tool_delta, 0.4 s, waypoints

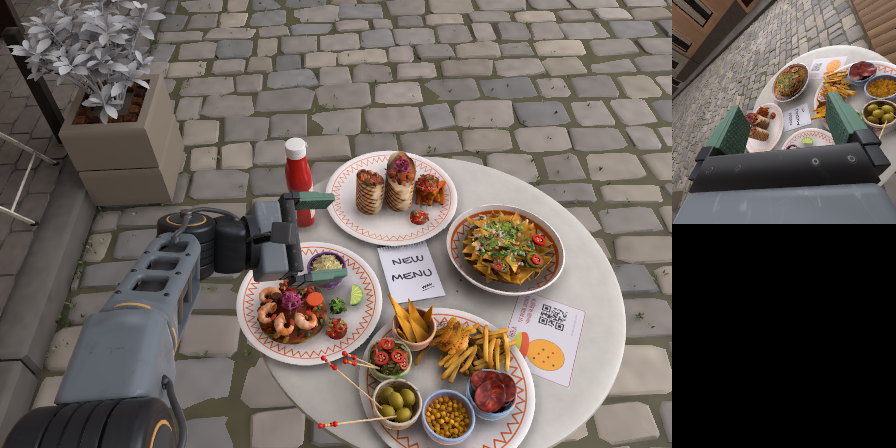R -28 581 484, 91 29 29, 15 43 -89, 94. Camera 910, -2 75 66, 100 3 0

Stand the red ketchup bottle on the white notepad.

R413403519549497471500
